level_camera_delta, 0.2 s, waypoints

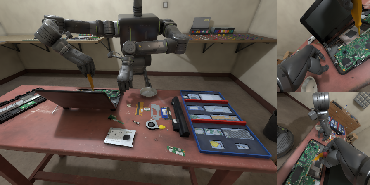R -253 255 569, 4 99 11, 99 -3 -13, 7, tips 15 31 124, 15 61 126, 7 45 63, -10 43 56, -22 41 51. L -89 355 570, 0 100 0, 19 0 98, 9, tips 15 -30 125, 15 -64 126, 6 -43 75, -10 -40 66, -21 -39 60. Base. Camera 399, -1 54 84, 100 2 0

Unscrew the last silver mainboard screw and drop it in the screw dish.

R500499501499551499493t501510498i502490497m500500500r500499501l500500500 L500500500501500501501t500500499i501500500m499500500r500501499l500500499 B500500500
